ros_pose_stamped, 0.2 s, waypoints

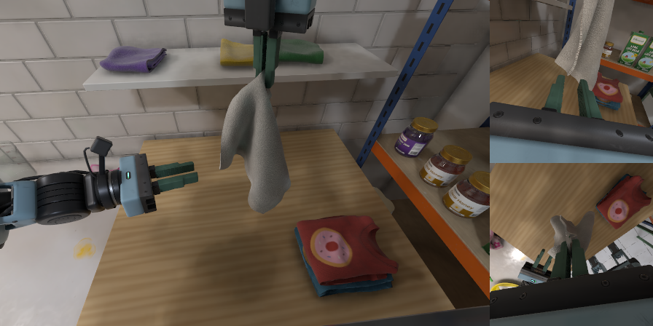R 488 -74 1248, 0 -1 -100, -49 -87 1, 5. L 455 74 1075, 31 -94 -12, -95 -31 -1, 22. Base. Head -6 45. Camera 151 -8 1393, 71 -7 -70, -10 -100 0
right_pose: {position: {x: 0.4882, y: -0.0736, z: 1.2478}, orientation: {x: 0.968, y: -0.251, z: 0.003, w: 0.003}}
right_gripper: {position: 0.0046}
left_pose: {position: {x: 0.4549, y: 0.0740, z: 1.0754}, orientation: {x: 0.605, y: -0.443, z: 0.538, w: 0.385}}
left_gripper: {position: 0.0221}
base: {forward: 0.0000, left: 0.0000, turn_left: 0.000}
head: {pan: -0.098, tilt: 0.780}

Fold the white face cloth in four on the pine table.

right_pose: {position: {x: 0.4875, y: -0.0737, z: 1.2473}, orientation: {x: 0.968, y: -0.253, z: 0.003, w: 0.003}}
right_gripper: {position: 0.0000}
left_pose: {position: {x: 0.4546, y: 0.0738, z: 1.0757}, orientation: {x: 0.608, y: -0.443, z: 0.536, w: 0.383}}
base: {forward: -0.0005, left: 0.0003, turn_left: 0.000}
head: {pan: -0.110, tilt: 0.778}
